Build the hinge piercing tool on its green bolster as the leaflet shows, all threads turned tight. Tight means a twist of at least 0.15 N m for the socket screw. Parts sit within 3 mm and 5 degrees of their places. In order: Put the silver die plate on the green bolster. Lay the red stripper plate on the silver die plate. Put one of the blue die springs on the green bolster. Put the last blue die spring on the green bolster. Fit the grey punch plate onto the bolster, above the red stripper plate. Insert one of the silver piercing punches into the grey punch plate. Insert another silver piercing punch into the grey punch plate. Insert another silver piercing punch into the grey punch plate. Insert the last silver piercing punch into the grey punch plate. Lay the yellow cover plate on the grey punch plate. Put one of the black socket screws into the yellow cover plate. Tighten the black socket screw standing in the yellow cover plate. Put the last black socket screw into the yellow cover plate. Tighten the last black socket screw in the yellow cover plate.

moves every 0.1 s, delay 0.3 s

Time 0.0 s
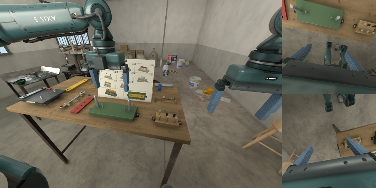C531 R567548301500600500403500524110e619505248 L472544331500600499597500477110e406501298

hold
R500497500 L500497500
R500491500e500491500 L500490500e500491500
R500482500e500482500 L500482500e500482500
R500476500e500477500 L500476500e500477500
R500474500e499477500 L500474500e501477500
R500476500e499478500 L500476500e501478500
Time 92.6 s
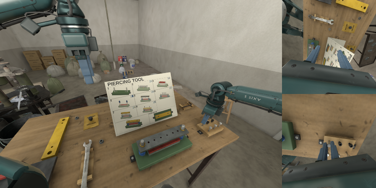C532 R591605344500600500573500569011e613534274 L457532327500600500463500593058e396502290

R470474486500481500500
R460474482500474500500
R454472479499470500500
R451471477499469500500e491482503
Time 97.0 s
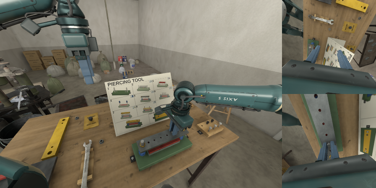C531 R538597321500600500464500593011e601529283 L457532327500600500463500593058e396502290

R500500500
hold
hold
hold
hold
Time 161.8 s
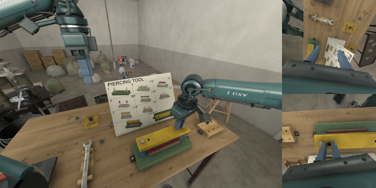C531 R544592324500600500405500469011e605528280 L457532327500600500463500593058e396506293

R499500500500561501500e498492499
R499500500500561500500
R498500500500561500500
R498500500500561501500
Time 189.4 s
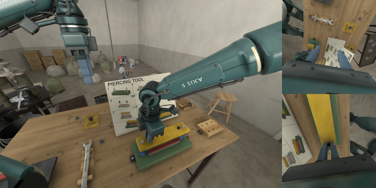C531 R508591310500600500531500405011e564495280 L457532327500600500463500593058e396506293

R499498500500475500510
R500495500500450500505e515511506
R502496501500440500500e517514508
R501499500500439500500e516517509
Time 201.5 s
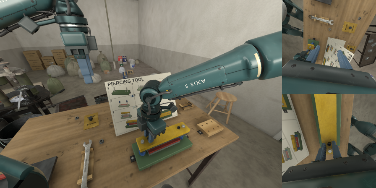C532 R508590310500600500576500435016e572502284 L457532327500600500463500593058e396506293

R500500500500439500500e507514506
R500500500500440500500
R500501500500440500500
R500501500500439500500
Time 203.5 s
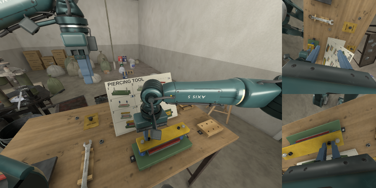C531 R509591310500600500413500450016e582530293 L457532327500600500463500593058e396506293

R500500500500498500500
R500500500
R500500500500504500483
R500500500500525500500
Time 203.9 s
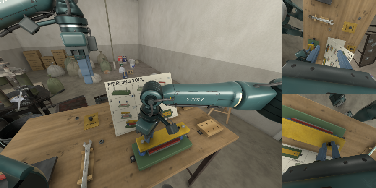C531 R508592310500600500442500418016e582530293 L457532327500600500463500593058e396506293

R500500500500547500500
R501500501500559500500
R500500501500561500500
R500500501501562500500e499490498
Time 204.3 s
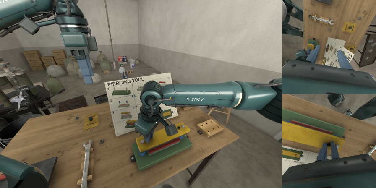C531 R508592310500600500418500443011e582529293 L457532327500600500463500593058e396506293

R500500501501562500500
R500500501500561500500
R500500501500561500500
R500500501500561500500
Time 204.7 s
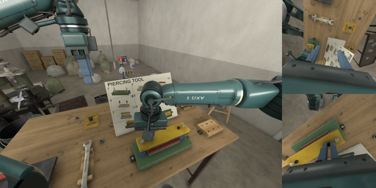C531 R508592310500600500404500529010e581526292 L457532327500600500463500593058e396506293

R500500501501561500500e497487497
R500500501501561500500
R500500501500561500500
R500500501500560500500
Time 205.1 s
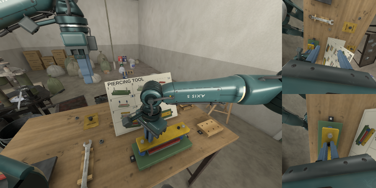C531 R508592310500600499453500588010e580522292 L457532327500600500463500593058e396506293

R500500501500560500500
R500500501501561499500e495484496
R500500501500561499500
R500500501500561500500
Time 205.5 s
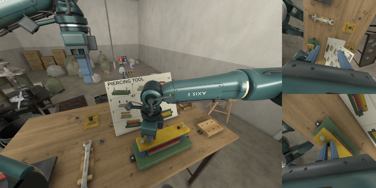C531 R508591310499600499539501592010e579518290 L457532327500600500463500593058e396506293

R500500501501561500500
R500501501501561500500
R500501501500561500500e490482494
R500501501500561499500
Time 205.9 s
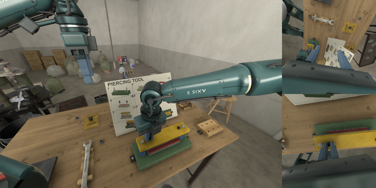C531 R508592309499600499596501527010e577512289 L457532327500600500463500593058e396506293

R500501501500561499500
R500501501500560500500
R500501501500556500500
R500501501500536500500
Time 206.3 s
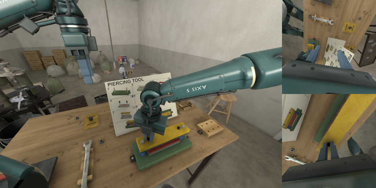C531 R508592310500600500581500442010e573505286 L457532327500600500463500593058e396506293

R500501501501514499500
hold
hold
R500497501500474500510
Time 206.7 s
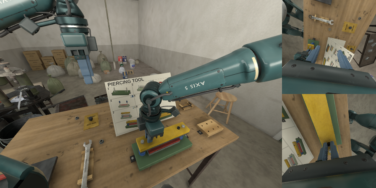C531 R508592310500600500528500404010e570501284 L457532327500600500463500593058e396506293

R500494501500449500506
R500494500500440500500
R500498499500440500500
R500500499500439500500
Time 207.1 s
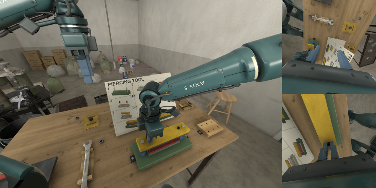C532 R508591310500600500560500420017e572503285 L457532327500600500463500593058e396506293

R500501500500439500500
R501501500500439500500e506514505
R500500500500439500500
R500500500500439500500
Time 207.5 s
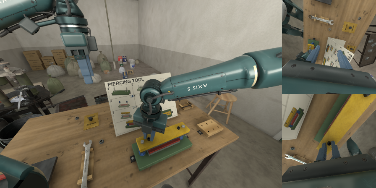C532 R508590310500600500599500486016e577511288 L457532327500600500463500593058e396506293

R500500500500440500500
R500500500500440500500
R500500500500439500500e502510503
R500500500500439499500
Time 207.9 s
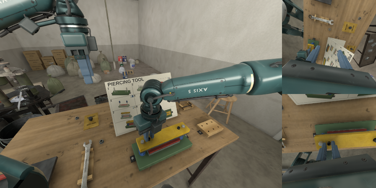C531 R508590310500600500565500576016e579517290 L457532327500600500463500593058e396506293

R500500501500439500500
R500500500499439500500
R501500500500440500500
R500500500500440500500e501506501
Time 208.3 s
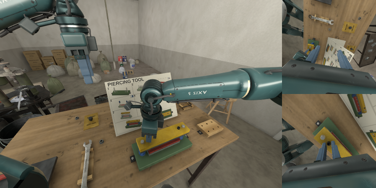C531 R508590310500600500481500598016e580521291 L457532327500600500463500593058e396506293

R500500500500439500500
R500500500500439500500
R500500500500439500500
R500500500500439500500
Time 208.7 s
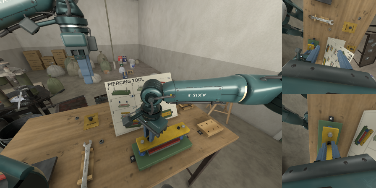C531 R508590310500600500412500547016e581525292 L457532327500600500463500593058e396506293

R500501500500439499500e501505501
R500504500500439499500
R500506500500443500500
R500505500500464500500
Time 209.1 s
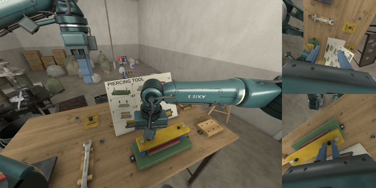C532 R509590310500600500408500460016e582529293 L457532327500600500463500593058e396506293

R500502500500487500500
hold
hold
R500500500500524500483
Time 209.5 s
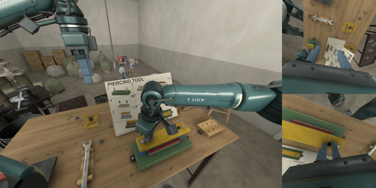C532 R508592310500600501442500418016e582532293 L457532327500600500463500593058e396506293

R500500500500547500500
R500500501500556500500
R500500501500557500500e498491499
R500500501500558500500
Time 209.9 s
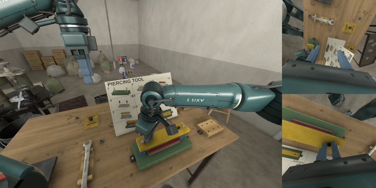C531 R508592309500600500425500433012e582531293 L457532327500600500463500593058e396506293

R500500501500558500500
R500500501501557500500
R500500501501557500500
R500500501500557500500e498490498
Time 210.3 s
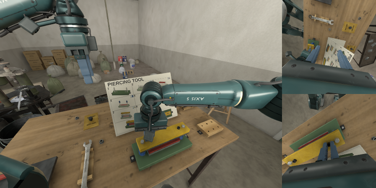C531 R508592309500600500401500511010e581528293 L457532327500600500463500593058e396506293

R500500501500557500500
R500500501500557500500
R500500501501557500500
R500500501501558500500
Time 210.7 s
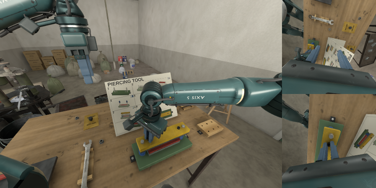C531 R508592310500600499451500587010e581524292 L457532327500600500463500593058e396506293

R500500501500558500500
R500500501500557500500e496487497
R500500501500557500500
R500500501500557499500
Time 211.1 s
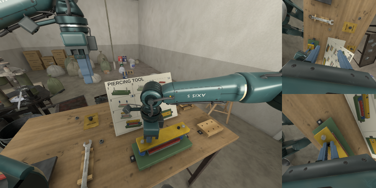C531 R508592310500600500533501594010e580521291 L457532327500600500463500593058e396506293

R500500501500557499500
R500500501501557500500
R500500501501557500500
R500500501500557500500
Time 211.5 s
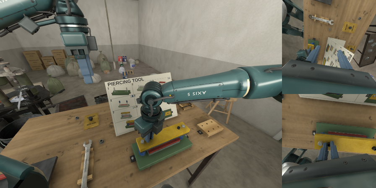C531 R508592310500600499588501548010e578516290 L457532327500600500463500593058e396506293

R500500501500557500500e491484495
R500500501500558499500
R500500501500558499500
R500500501501557500500
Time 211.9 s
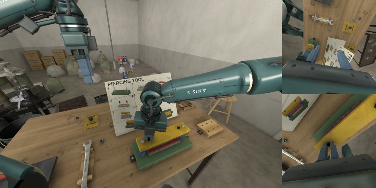C531 R508592310499600500590500457010e576510288 L457532327500600500463500593058e396506293

R500500501501553500500
R500500501500534500500
R500500501500513500500
hold
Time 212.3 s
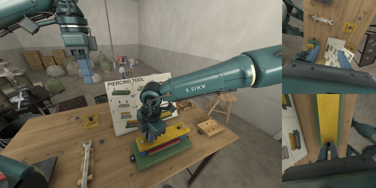C531 R508592310500600500530500405010e572504286 L457532327500600500463500593058e396506293

R500500500500500500500
hold
hold
hold
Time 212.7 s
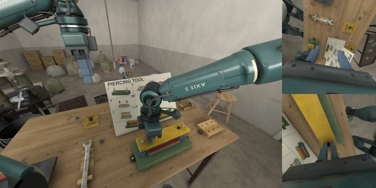C531 R509592310500600500519500402010e571503285 L457532327500600500463500593058e396506293

hold
R500500500500504500500
R500500500500507500500
R500500500500506500500
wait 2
R500500500500501500533
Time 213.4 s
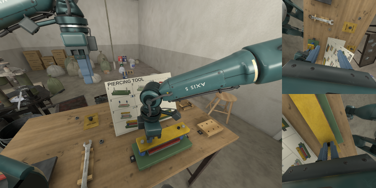C531 R508592310500600500513500401010e571502285 L457532327500600500463500593058e396506293

hold
hold
hold
hold
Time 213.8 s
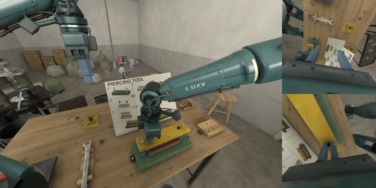C531 R508592310499600500512500401016e571502285 L457532327500600500463500593058e396506293

hold
R500499500
R500492500
R500482500
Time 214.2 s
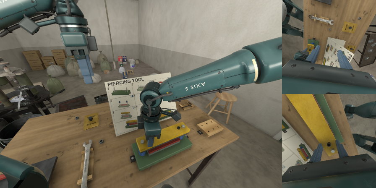C531 R509592310500600500512500401043e571502285 L457532327500600500463500593058e396506293

R502469500
R505460499
R512457497
R519458494
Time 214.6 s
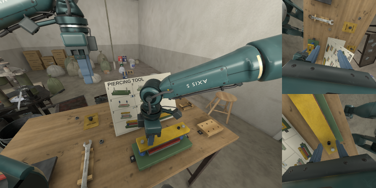C532 R509587309500600500512500401043e573499282 L457532327500600500463500593058e396506293

R525463493
R526468493
R522477495
R515485496
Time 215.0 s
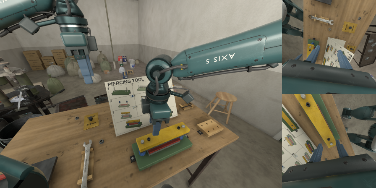C532 R515569308499600500511500401043e582493274 L457532327500600500463500593058e396506293

R507493498
hold
hold
hold
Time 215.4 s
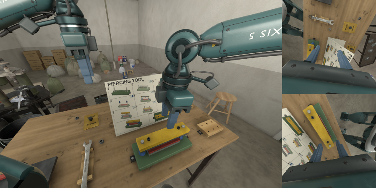C531 R523560306499600500511500401043e588491269 L457532327500600500463500593058e396506293

hold
hold
hold
hold
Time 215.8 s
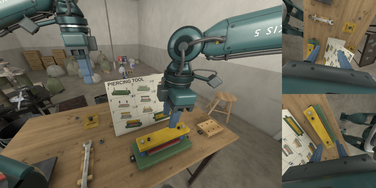C531 R523560306500600500511500401043e588491269 L457532327500600500463500593058e396506293

hold
hold
hold
hold
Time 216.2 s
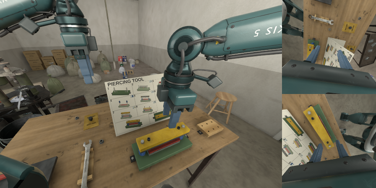C531 R523560306500600500511500401043e588491269 L457532327500600500463500593058e396506293

done
